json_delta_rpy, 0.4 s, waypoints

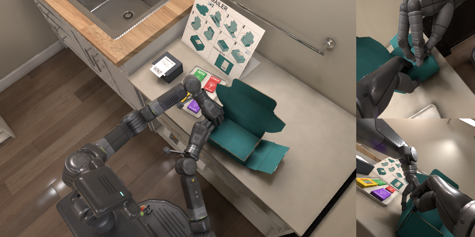R 536 138 885, 72 32 -62, 56 26 79, 0, tips 12 44 119, 23 48 125, 3 50 125, -12 51 122, -28 53 109. L 589 140 819, 1 -11 -99, -10 99 -11, 10, tips 16 -41 122, 21 -65 125, 4 -65 125, -12 -64 121, -28 -62 109. Base. Camera 177 -246 1979, 24 39 -89, 75 -66 -9

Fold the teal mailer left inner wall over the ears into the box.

{"right": {"position": {"x": -0.1, "y": 0.1, "z": 0.0}, "thumb": {"thumb_x": 0.3, "thumb_y": 2.3, "thumb_z": -1.4}, "index": {"index_x": 1.0, "index_y": 0.8, "index_z": 0.1}, "middle": {"middle_x": 0.1, "middle_y": -1.1, "middle_z": -0.6}, "ring": {"ring_x": 0.0, "ring_y": 0.1, "ring_z": 0.0}, "little": {"little_x": 0.0, "little_y": 0.1, "little_z": 0.0}}, "left": {"position": {"x": -0.4, "y": 0.0, "z": 1.3}, "rotation": {"roll": -2.9, "pitch": -0.1, "yaw": -0.1}, "grip": 0.00, "thumb": {"thumb_x": 1.5, "thumb_y": -18.1, "thumb_z": -8.1}, "index": {"index_x": -0.3, "index_y": 15.5, "index_z": -5.0}, "middle": {"middle_x": 0.3, "middle_y": 5.8, "middle_z": -2.3}, "ring": {"ring_x": 0.1, "ring_y": 2.5, "ring_z": -0.8}, "little": {"little_x": 0.2, "little_y": 1.1, "little_z": -0.3}}, "base": {"forward": -0.1, "left": 0.1, "turn_left": 0.0}}
